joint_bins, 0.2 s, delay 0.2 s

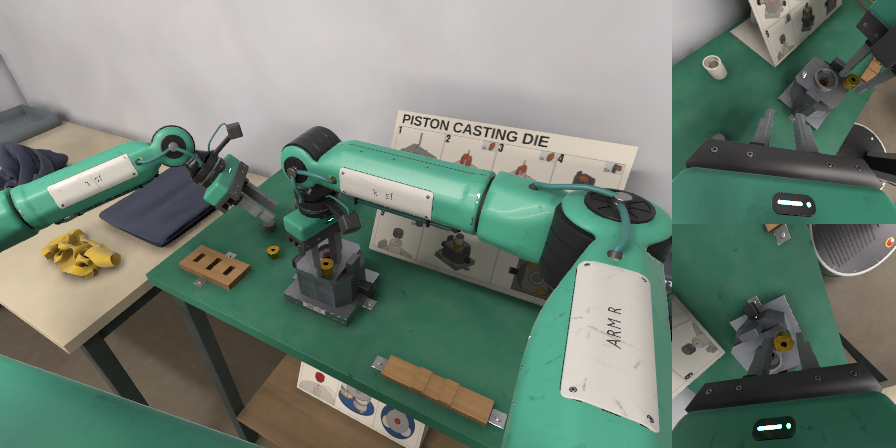R joints 86 13 -88 90 -94 91 -166, 574 36 123, 0 1 -100, -89 46 1, 35. L joints 68 51 -66 97 -82 61 -33, 659 186 150, 23 -64 -73, -94 -34 0, 30. Torso joints 641. Base. Camera 89 -202 622, 73 32 -61, 34 -94 -9

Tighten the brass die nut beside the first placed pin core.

128 128 128 128 128 128 131 41 128 128 128 128 128 128 128 69 128 128 128 128
